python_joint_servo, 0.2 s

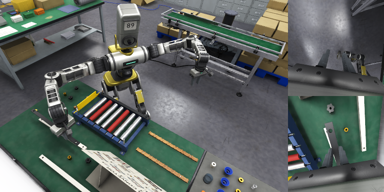R joints 118 76 -111 77 -85 97 -28, 420 -525 132, 0 0 -100, 47 -88 0, 19. L joints 131 65 -117 99 -73 98 31, 417 355 187, 0 0 -100, 0 -100 0, 39. Torso joints 292. Base. Camera 1063 -446 997, -60 36 -71, 47 88 5
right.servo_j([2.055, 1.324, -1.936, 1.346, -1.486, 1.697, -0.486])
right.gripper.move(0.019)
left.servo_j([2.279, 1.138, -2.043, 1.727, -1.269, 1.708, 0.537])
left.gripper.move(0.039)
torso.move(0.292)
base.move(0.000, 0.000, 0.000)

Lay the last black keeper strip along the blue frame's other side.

right.servo_j([2.103, 1.225, -1.972, 1.408, -1.416, 1.701, -0.336])
right.gripper.move(0.000)
